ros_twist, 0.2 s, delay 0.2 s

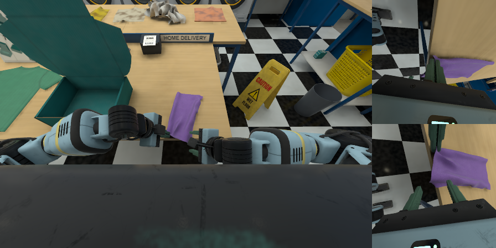R 359 -27 25, 45 47 -76, 87 -3 49, 62. L 392 79 23, 24 -40 -88, 96 -4 28, 2. Base. Head 0 60. Camera 176 0 485, 50 0 -87, 0 -100 0

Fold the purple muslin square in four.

right_twist: {linear: {x: 0.000, y: 0.000, z: 0.000}, angular: {x: 0.00, y: 0.00, z: 0.00}}
right_gripper: {position: 0.062}
left_twist: {linear: {x: -0.030, y: 0.002, z: -0.004}, angular: {x: -0.05, y: -0.20, z: -0.01}}
left_gripper: {position: 0.000}
cmd_vel: {linear: {x: 0.000, y: 0.000}, angular: {z: 0.00}}
head: {pan: 0.00, tilt: 0.00}
